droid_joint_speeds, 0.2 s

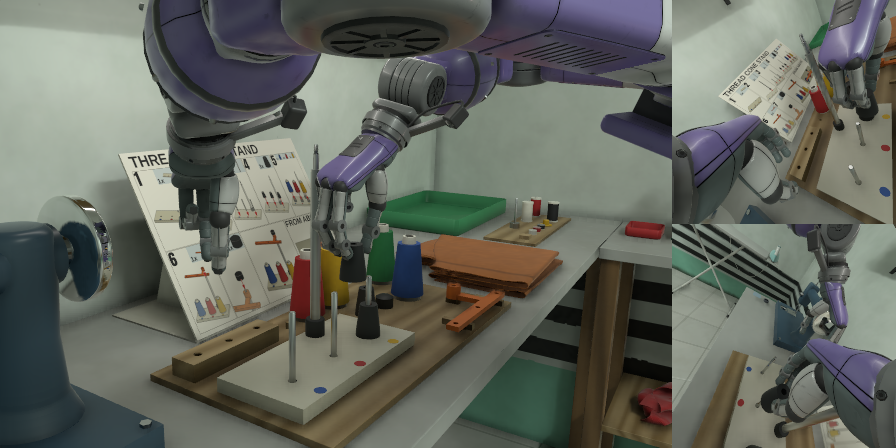R joints 123 19 -102 106 79 -44 22, 437 118 174, 0 0 -100, 33 94 0, 19, tips 16 29 124, 24 64 125, 6 64 125, -10 42 57. L joints 137 71 -118 106 100 -43 -11, 517 274 182, 0 0 -100, -77 64 0, 35, tips 15 -22 124, 24 -72 125, 6 -72 125, -10 -40 66. Torso joints 416. Base. Camera 41 734 360, 55 -81 -21, -82 -57 1

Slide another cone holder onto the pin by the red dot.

[-0.07, -0.26, 0.01, -0.31, -0.05, -0.01, 0.01, 0.95, 0.000, 0.000, 0.000, 0.000, 0.000, 0.000, 0.000, 0.000, 0.000, 0.000, 0.000, 0.000, 0.00, 0.00, 0.00, 0.00, 0.00, 0.00, 0.00, 0.63, 0.000, 0.000, 0.000, 0.000, 0.000, 0.000, 0.000, 0.000, 0.000, 0.000, 0.000, 0.000, 0.000, 0.000, 0.000, 0.00]
